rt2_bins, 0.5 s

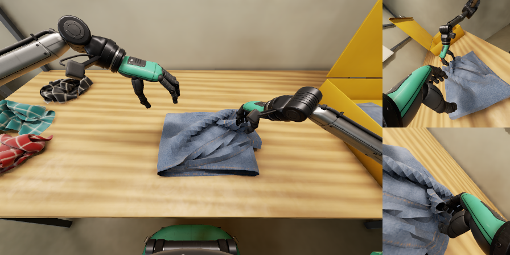R 485 -200 873, 2 1 -100, 95 30 3, 36, tips 15 22 124, 21 73 125, 4 73 125, -13 71 122, -28 73 109. L 470 90 1002, 2 -21 -98, -9 97 -21, 69, tips 15 -5 125, 21 -89 125, 4 -89 126, -13 -90 122, -27 -91 109. Base. Head 0 42. Camera 145 0 1272, 64 0 -77, 0 -100 0

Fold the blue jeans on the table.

0 128 128 128 128 128 128 181 128 128 128 128 127 128 128 127 128 128 128 128 129 127 128 128 128 128 128 128 128 70 128 128 128 128 128 128 128 128 128 128 128 128 128 128 128 128 128 128 128 128
